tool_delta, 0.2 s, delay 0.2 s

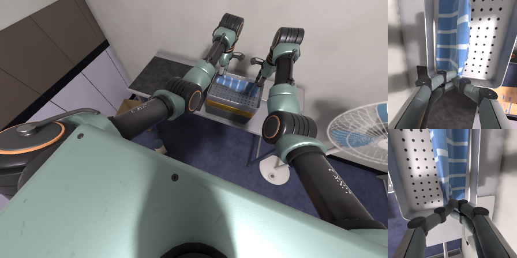R 331 482 511, 8 98 20, 36 -22 91, 0, tips 0 -8 144, 12 1 146, -12 2 146. L 151 480 583, 7 98 19, -36 20 -91, 0, tips 0 8 144, 12 0 145, -12 -2 145. Base. Camera 1519, 0 89 45, 100 0 0

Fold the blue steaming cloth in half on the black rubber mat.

R499435541520500500500t500524486i500480489m500481489 L500565543482500500500t500477487i500518489m500518490 B500500500
